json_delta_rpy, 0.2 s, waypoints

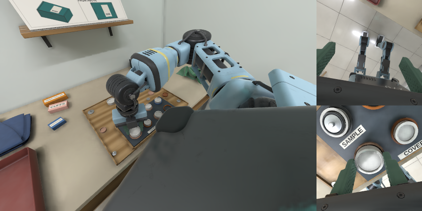R 386 -226 49, 0 0 -100, -67 -75 -1, 46. L 345 122 320, 0 0 -100, 0 -100 0, 110. Base. Head -60 45. Camera 179 -70 436, 36 -61 -71, -86 -51 0

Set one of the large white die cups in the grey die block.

{"right": {"position": {"x": 0.0, "y": 0.0, "z": -6.0}, "rotation": {"roll": 0.5, "pitch": -0.5, "yaw": 0.3}, "grip": 0.38}, "left": {"position": {"x": 0.0, "y": 0.1, "z": 0.0}}, "base": {"forward": 0.0, "left": 0.5, "turn_left": 0.0}, "head": {"pan": 0.0, "tilt": -0.1}}
